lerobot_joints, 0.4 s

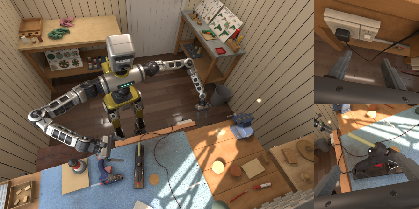R joints 101 75 -100 112 -48 40 -47, 467 -184 1134, 37 78 -50, 90 -43 0, 110. L joints 60 85 -99 76 134 -23 -54, 423 552 849, 56 -13 -82, -22 -98 1, 60. Torso joints 471. Base. Camera 776 -222 2030, -45 34 -83, 49 87 9
{"right_j1.pos": 100.9, "right_j2.pos": 74.6, "right_j3.pos": -99.8, "right_j4.pos": 111.8, "right_j5.pos": -48.3, "right_j6.pos": 39.6, "right_j7.pos": -46.6, "right_grip.pos": 100, "left_j1.pos": 60.0, "left_j2.pos": 84.8, "left_j3.pos": -99.5, "left_j4.pos": 76.4, "left_j5.pos": 134.2, "left_j6.pos": -22.8, "left_j7.pos": -53.7, "left_grip.pos": 55, "t1.pos": 471.2, "forward.pos": 0.0, "left.pos": 0.0, "turn_left.pos": 0.0}

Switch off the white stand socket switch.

{"right_j1.pos": 100.8, "right_j2.pos": 74.6, "right_j3.pos": -99.9, "right_j4.pos": 111.8, "right_j5.pos": -48.2, "right_j6.pos": 39.5, "right_j7.pos": -46.8, "right_grip.pos": 100, "left_j1.pos": 62.6, "left_j2.pos": 83.6, "left_j3.pos": -106.7, "left_j4.pos": 74.0, "left_j5.pos": 147.2, "left_j6.pos": -20.4, "left_j7.pos": -65.7, "left_grip.pos": 55, "t1.pos": 471.8, "forward.pos": 0.0, "left.pos": 0.0, "turn_left.pos": 0.0}
